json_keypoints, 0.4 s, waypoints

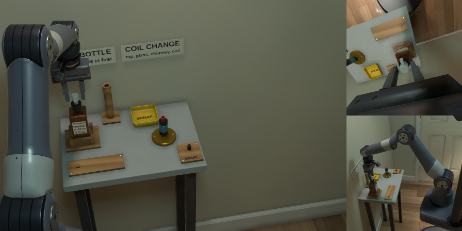R 601 37 184, 0 0 -100, -26 97 0, 36. Base. Camera -640 -400 1245, 74 8 -67, 9 -100 -2
{"arm": {"points": [600.8, 36.8, 304.5, 608.2, 10.2, 184.4, 593.7, 64.0, 184.5]}, "base": [0.0, 0.0, 0.000]}

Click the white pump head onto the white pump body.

{"arm": {"points": [598.6, 36.7, 334.1, 610.4, -6.4, 214.0, 587.1, 80.3, 214.2]}}
